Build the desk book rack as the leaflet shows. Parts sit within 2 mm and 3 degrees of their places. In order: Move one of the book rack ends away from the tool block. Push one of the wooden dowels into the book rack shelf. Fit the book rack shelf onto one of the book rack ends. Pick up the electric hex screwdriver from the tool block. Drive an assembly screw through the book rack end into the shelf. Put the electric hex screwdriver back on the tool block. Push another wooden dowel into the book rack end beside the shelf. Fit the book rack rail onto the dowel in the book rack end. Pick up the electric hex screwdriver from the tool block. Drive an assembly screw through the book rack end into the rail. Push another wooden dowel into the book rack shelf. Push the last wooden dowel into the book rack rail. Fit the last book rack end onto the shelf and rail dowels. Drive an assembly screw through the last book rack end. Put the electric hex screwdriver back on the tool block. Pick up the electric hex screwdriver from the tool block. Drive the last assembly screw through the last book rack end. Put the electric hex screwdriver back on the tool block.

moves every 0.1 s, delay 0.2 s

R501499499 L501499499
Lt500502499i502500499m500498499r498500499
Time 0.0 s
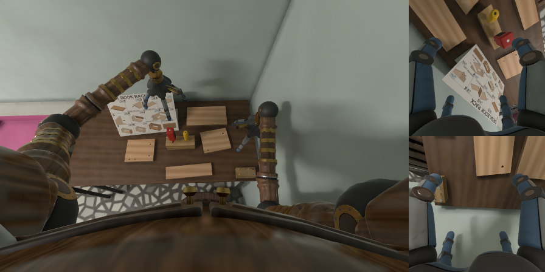C565 R561725355496600506562498579195t500390679i609500679m500609679r391500679e557674248 L441699395500600500528500404195t500610679i610500679m500390679r390500679e376628313

Lt500510494i510500495m500490495r490500495
Lt500519488i520500489m500480489r480500489
Lt500522483i524500485m500476485r476500485
Lt500517487i519500488m500481488r481500488
Lt500510492
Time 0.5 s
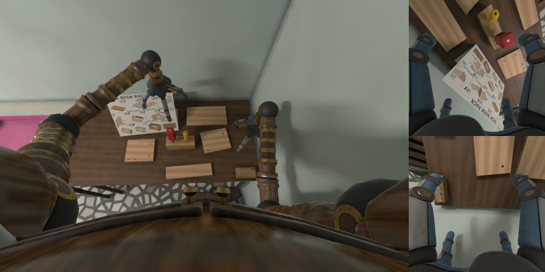C565 R562725355496600506562498579195t500390679i609500679m500609679r391500679e557674249 L441699395500600500528500404195t500629667i628500669m500372669r372500669e376628313

R500500499 Lt500502497i504500497m500496497r496500497
Lt500500499
Lt500496503
L498496496502500501500t500491509i493500503m500507503r507500503
L493490492505501501500t500488510i487500507m500513507r513500507
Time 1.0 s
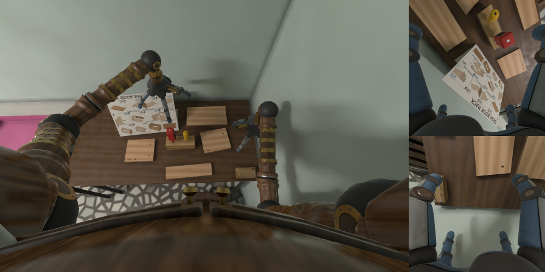C565 R561725355496600506562498579195t500390679i609500679m500609679r391500679e557674249 L441699395500600500528500404195t500637659i638500662m500362662r362500662e376628313

L486483486509502501500t500489509i488500507m500512507r512500507
L478476480513503502500t500488508i489500507m500511507r511500507
L470478474514504503500t500491506i489500507m500511507r511500507e466499459
L465486470513504504500t500497501i495500503m500505503r505500503e466498453
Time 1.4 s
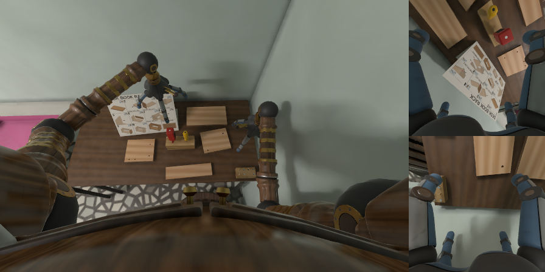C565 R561726355496600506562498579195t500390679i609500679m500609679r391500679e557674248 L436694391499599511526511404195t500623671i626500669m500374669r374500669e366629302

L464499469510504503500t500491502i481500507m500519507r519500507e471499450
L465512470506504503500t500500501i497500502m500503502r503500502e476500450
L468523473503504503500i500500501m500500501r500500501e482500455
L471532476501504502500t500501500i503500500m500497500r497500500e488500462
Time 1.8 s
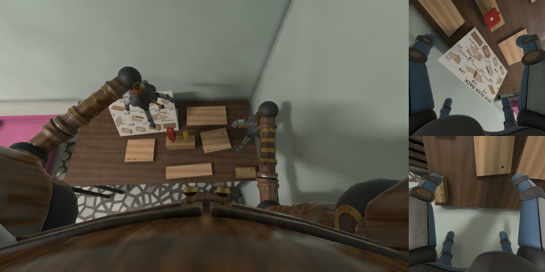C565 R562725356496600506562498579195t500390679i609500679m500609679r391500679e558674249 L421690379495596529519530406195t500613675i611500676m500389676r389500676e353629279

L474537478498503501500t500493502i486500506m500514506r514500506e492501469
L476540480496502500500t500478505i462500509m500538509r538500509e495501477
L479541482496502500500t500496502i496500502m500504502r504500502e497501484
L480543484495503500500t500507498i515500495m500485495r485500495
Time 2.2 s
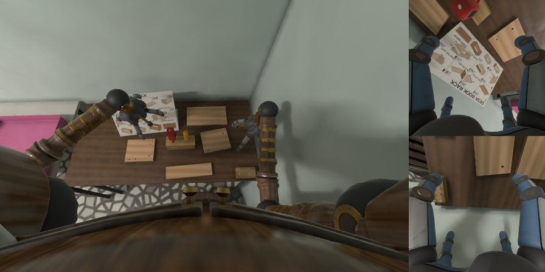C565 R562726356496600506562498579195t500390679i609500679m500609679r391500679e558674249 L407708368495596529513530405184t500606678i598500682m500402682r402500682e349629264

L482544485494503500500t500512497
L483544485494502500500
L484545486494502500500
L486546487494502499500
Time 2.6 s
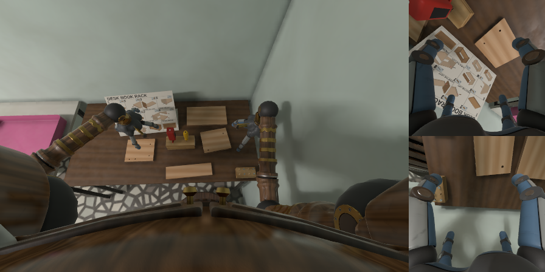C565 R562725356496600506562498579195t500390679i609500679m500609679r391500679e558674249 L399726362496597523509523403195t500613677i611500678m500389678r389500678e349631260

L487546488493501499500e507506510
L487546489492501499500
L487544490492502499500
L488542490493502499500
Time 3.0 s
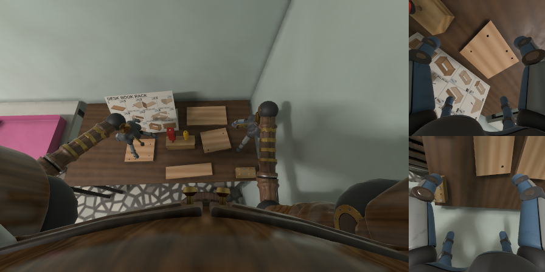C565 R562725356496600506562498579195t500390679i609500679m500609679r391500679e558674249 L392747357498599512507512401195t500614677i613500677m500387677r387500677e353634264

L491534492494501499500
L494523494496501500500
L497513496498500500500
L499504498499500500500
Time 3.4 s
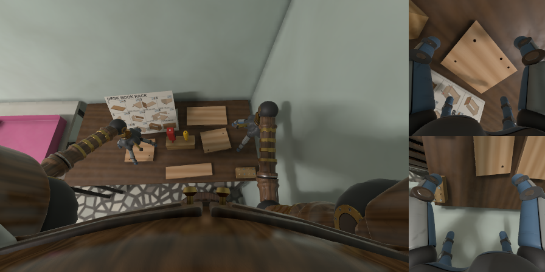C565 R562725356496600506562498579195t500390679i609500679m500609679r391500679e558674249 L387765353500600502504502400195t500613677i613500677m500387677r387500677e358638269

hold
hold
L501499499
hold
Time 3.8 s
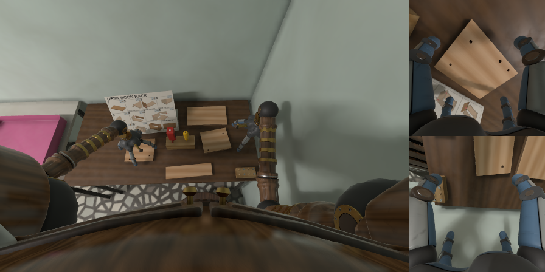C565 R562725356496600506562498579195t500390679i609500679m500609679r391500679e558674249 L386767352500600500504500400195t500613677i613500677m500387677r387500677e358639269

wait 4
L501498498
hold
L501498499
hold
hold
L501507500
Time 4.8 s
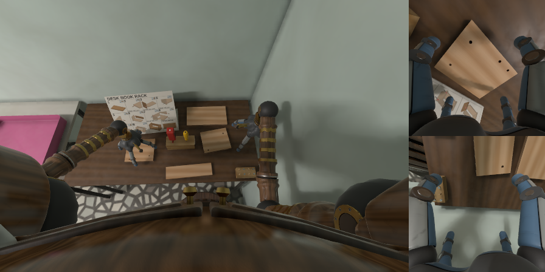C565 R562725356496600506562498579195t500390679i609500679m500609679r391500679e558674249 L387767352500600500504500400195t500613677i613500677m500387677r387500677e358639269

L500515500500500501500
L501518500
L501517499e509506509
L501515499
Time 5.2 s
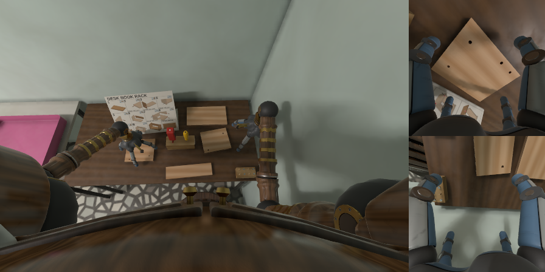C565 R562725356496600506562498579195t500390679i609500679m500609679r391500679e558674249 L386772352500600500504500400195t500613677i613500677m500387677r387500677e361641271

L501513499
L501507499
hold
hold
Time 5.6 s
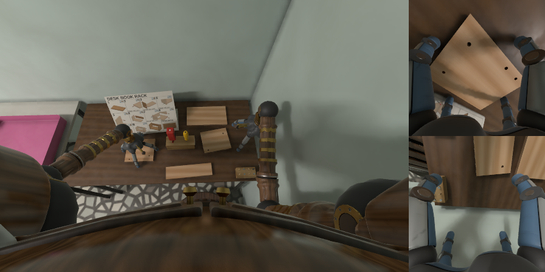C565 R562725356496600506562498579195t500390679i609500679m500609679r391500679e558674249 L386778352500600500504500400195t500613677i613500677m500387677r387500677e364643273

Lt500493502i499500501m500501501r501500501
Lt500487502i493500502m500507502r507500502
Lt500485502i489500502m500511502r511500502
Lt500490500i490500501m500510501r511500501
L501499499t500493500i488500500m500511500r512500500
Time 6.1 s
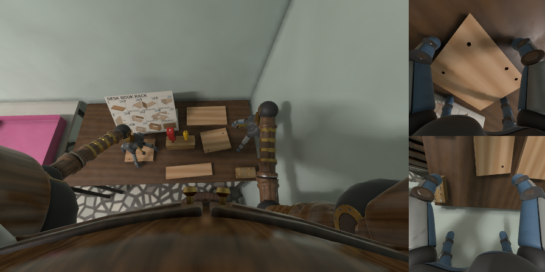C565 R562725356496600506562498579195t500390679i609500679m500609679r391500679e558674249 L386778352500600500504500400192t500603679i609500678m500391678r392500678e364643273

Lt500495500i501500500m500511500r499500500
Lt500495500m500512500
Lt500494500i501500501m500513500
Lt500494500m500513500
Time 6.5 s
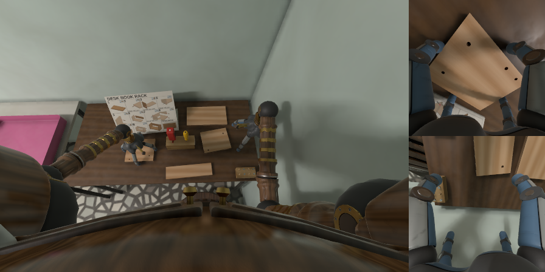C565 R562725356496600506562498579195t500390679i609500679m500609679r391500679e558674249 L386778352500600500504500400171t500595679i604500678m500404679r396500678e364643273

Lt500495500m500513500
Lt500495500m500501500
Lt500501502i490500503m500510502r510500503
Lt500487503i470500505m500529500r531500505
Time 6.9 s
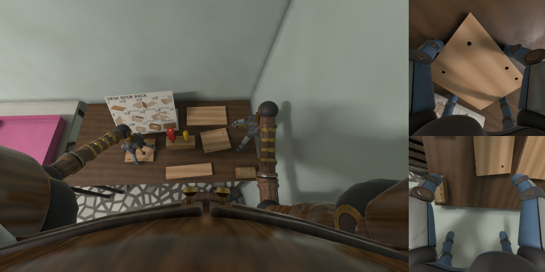C565 R562725356496600506562498579195t500390679i609500679m500609679r391500679e558674249 L386778352500600500504500400156t500590678i604500679m500413678r396500679e364643273

Lt500474501i451500503m500548494r549500503
Lt500469499i447499501m500551492r553499501
Lt500469499
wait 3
L501492499
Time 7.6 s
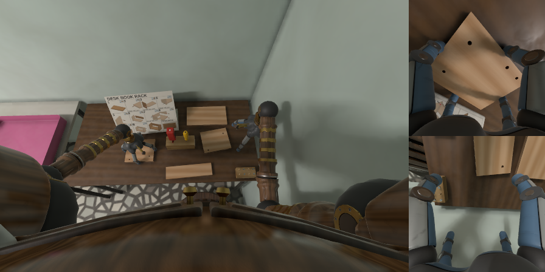C565 R562725356496600506562498579195t500390679i609500679m500609679r391500679e558674249 L386778352500600500504500400153t500589680i601501680m500417679r399501680e364643273

L501483499
L498474498500499500500
L494468494500498500500
L483468486500495500500e479484480
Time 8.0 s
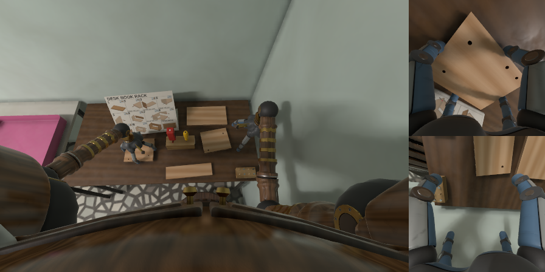C565 R562725356496600506562498579195t500390679i609500679m500609679r391500679e558674249 L386772352500600500505500400153t500589680i601501680m500417679r399501680e361641270

L473472477500492500500e479484473
L465483471500489500500e484488468
L462496468500488499500e490493468
L464510469500489499500e497500475
